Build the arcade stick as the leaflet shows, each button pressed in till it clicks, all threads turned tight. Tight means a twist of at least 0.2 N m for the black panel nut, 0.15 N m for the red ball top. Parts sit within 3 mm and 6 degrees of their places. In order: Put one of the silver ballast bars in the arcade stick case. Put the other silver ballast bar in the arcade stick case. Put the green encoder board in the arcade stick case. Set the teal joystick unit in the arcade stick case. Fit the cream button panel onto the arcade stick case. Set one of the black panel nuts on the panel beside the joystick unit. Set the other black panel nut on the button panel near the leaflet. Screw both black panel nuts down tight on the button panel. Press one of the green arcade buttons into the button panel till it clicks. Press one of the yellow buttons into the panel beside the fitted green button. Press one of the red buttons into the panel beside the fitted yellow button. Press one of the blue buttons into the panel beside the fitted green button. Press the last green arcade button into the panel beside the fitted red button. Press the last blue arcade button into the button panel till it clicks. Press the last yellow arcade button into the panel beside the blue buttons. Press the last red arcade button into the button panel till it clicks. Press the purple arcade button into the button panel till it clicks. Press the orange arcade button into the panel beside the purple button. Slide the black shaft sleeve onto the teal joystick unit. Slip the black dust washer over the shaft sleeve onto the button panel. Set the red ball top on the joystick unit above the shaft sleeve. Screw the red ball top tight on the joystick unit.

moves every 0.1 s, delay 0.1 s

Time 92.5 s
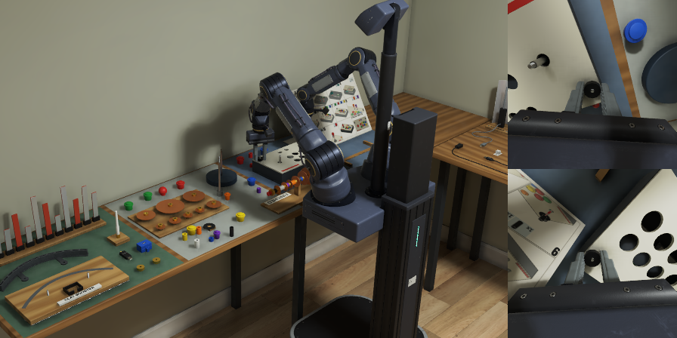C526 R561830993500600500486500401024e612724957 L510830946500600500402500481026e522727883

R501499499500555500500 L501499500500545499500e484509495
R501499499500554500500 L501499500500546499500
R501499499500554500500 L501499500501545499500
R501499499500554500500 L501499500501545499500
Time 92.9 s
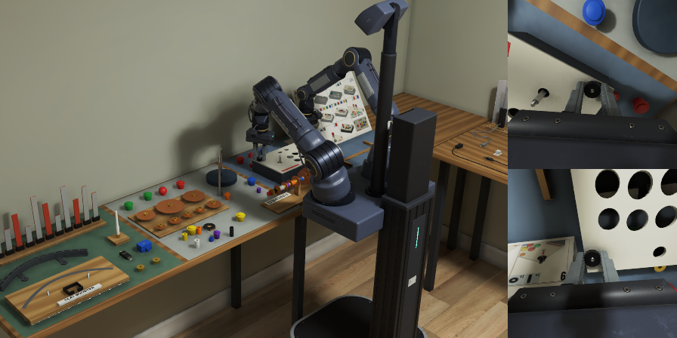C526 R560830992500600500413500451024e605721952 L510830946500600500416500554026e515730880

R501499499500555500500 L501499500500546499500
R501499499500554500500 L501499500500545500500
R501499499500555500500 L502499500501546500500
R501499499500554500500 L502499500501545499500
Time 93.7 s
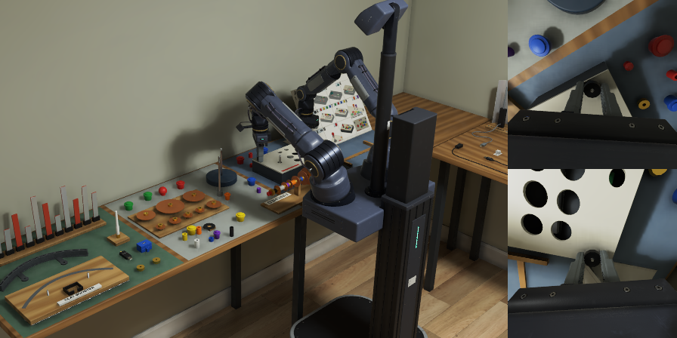C526 R560830992500600500409500541024e598720946 L510830947500600500477500597026e510734877

hold
hold
R501499499500520500500
R501499499500540500500
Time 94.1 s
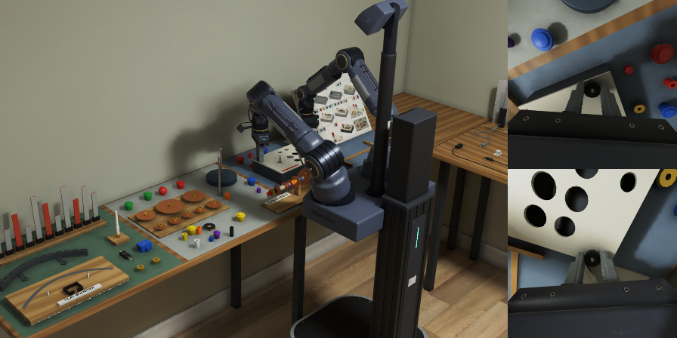C526 R560830992500600500409500541024e599720946 L510830947500600500475500597025e510733878

R501499499500548500500
R501499499500547500500
R501499499500549500500
R500499499500492500500
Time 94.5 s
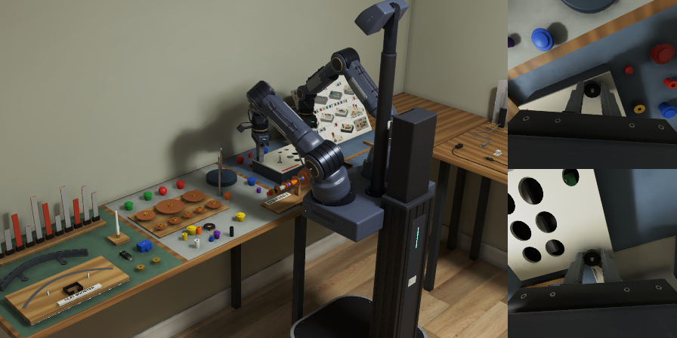C526 R561830993500600500467500595027e592720941 L510830946500600500475500597025e510733878

hold
R500499499500487500504
R500499499500499500504
hold
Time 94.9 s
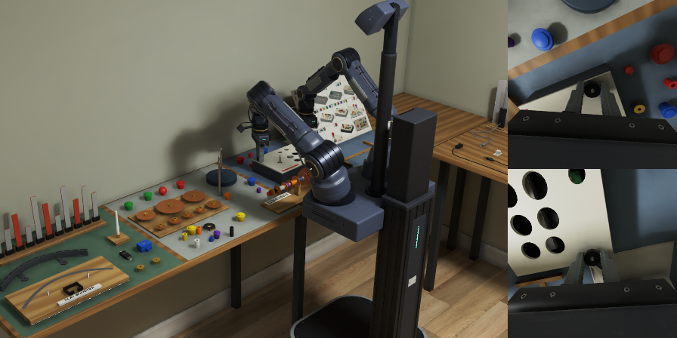C526 R561830993500600500444500583024e594720943 L510830946500600500475500597025e510733878

R500499499500501500500
R500499499500504500500 L501499499500504500500
R500499499500509500500 L501499499500508500500
R500499499500514501500 L501499499500513500500
R501499499501515500500 L500499499500516500500
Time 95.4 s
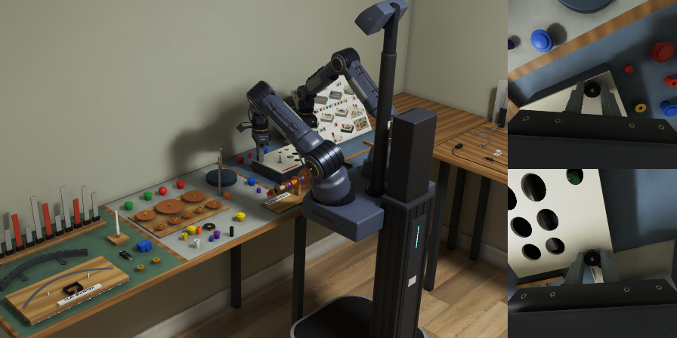C526 R560830993500600500447500585025e594720942 L510830947500600500479500598026e510733878

R501499499501510500500 L500499499500511500500
R501499499500505500500
hold
hold
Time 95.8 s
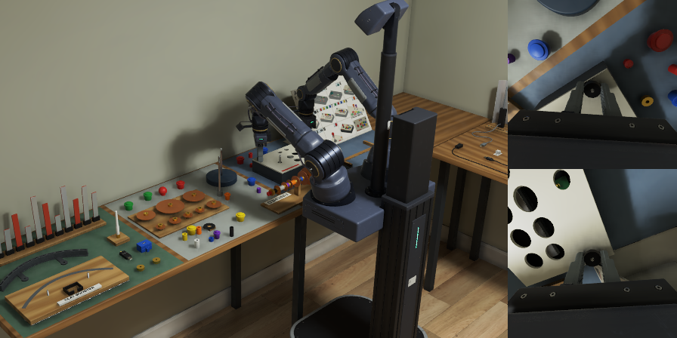C526 R560830993500600500459500591025e593720941 L510830946500600499493501600026e509734877

R501499499500501500510 L501499499501501500510
L500499499501501500509
hold
hold
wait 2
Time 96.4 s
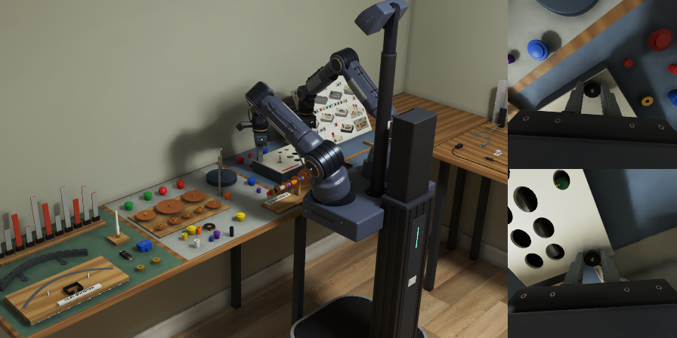C526 R560830993500600500459500591025e593720941 L510830947500600500494500600026e509734877

hold
R500499499500501500500 L501499499
hold
hold
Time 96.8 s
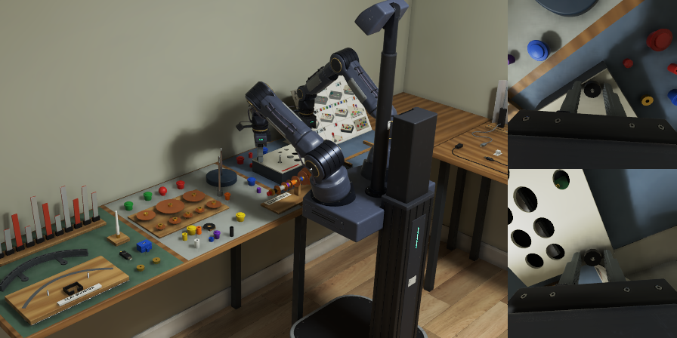C526 R561830992500600500460500592035e593720941 L510830946500600500494500600035e509734877

R501492499500499500500 L500491499500499500500
R503482497500498500500 L498478498500496499500
R511476489500495500500 L492468494500491498495
R523478478500490500500 L482464487500486497500
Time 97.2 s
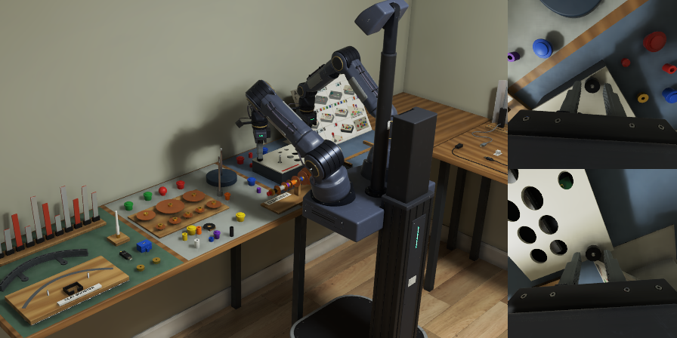C526 R561825992500600500458500591035e594718940 L509824946501600500490500600035e509732876

R535484472500486500500 L474466481501482497500
R542490470500484500500 L471472480501481497500
R546494471500482500500 L469478480501482496500
R548496472500482500500 L468482479501482496500
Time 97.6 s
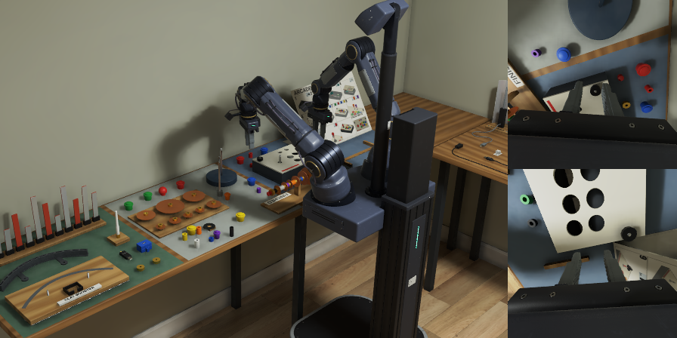C526 R577819980499600500440499580035e606706934 L498810939506600502464500593030e507725866

R547497474500483500500 L469484479502482497500
R548497475500483499500 L469486479502481497500
R542499478500486499500 L470488480502481497500
R531501482500491500500 L469489481502481497500
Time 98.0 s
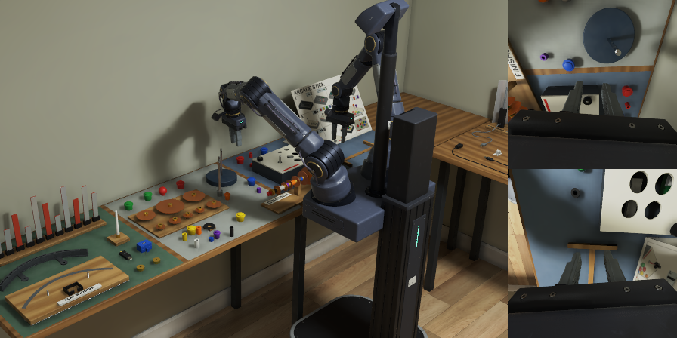C526 R597818969499600501421499562035e623698929 L484804930510599507440500580030e504722856

R518502489499495500500 L469490481502481498500
R508501495 L470491481503482498500
R502500499 L470493481503482498500
L470493482503482498500
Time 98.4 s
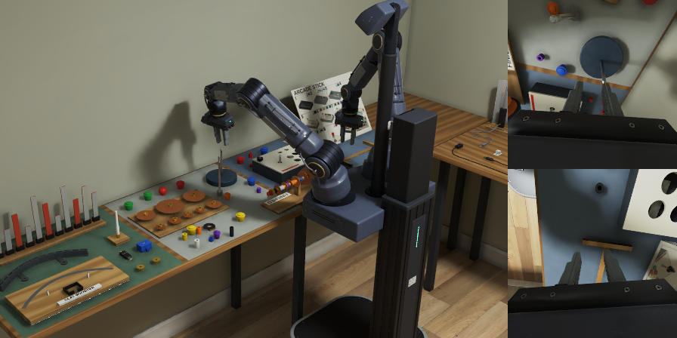C526 R604819965499600500417500556035e630696928 L470800922511598514420500560030e502721849

L471494482503481498500
L471495482504481499500
L471495482504482499500
L471496482503482499500
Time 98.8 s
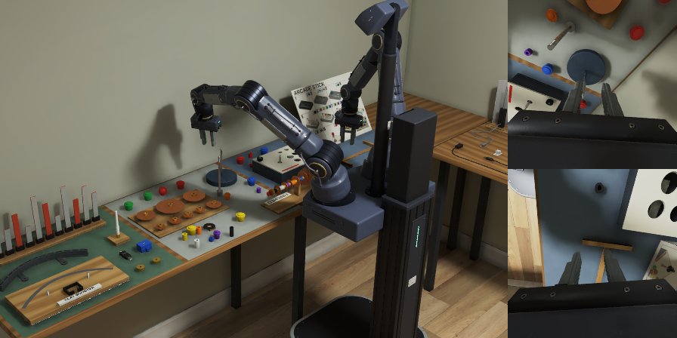C526 R604819965499600500417500556035e630696928 L457798915508597522406500535030e500721843

L471497482503482499500
L470498482504481500500
L471498482504481500500
L471499482504482500500
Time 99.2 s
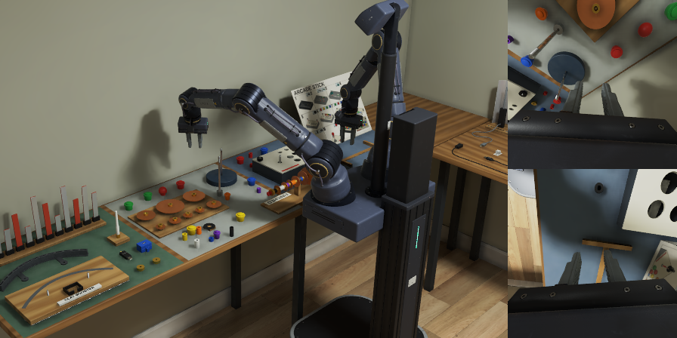C526 R604819965499600500417500556035e630696928 L444797907502596529400500508030e498722838

L469500481504482501500
L469501481503481501500
L470502482503482501500
L469503481504481501500
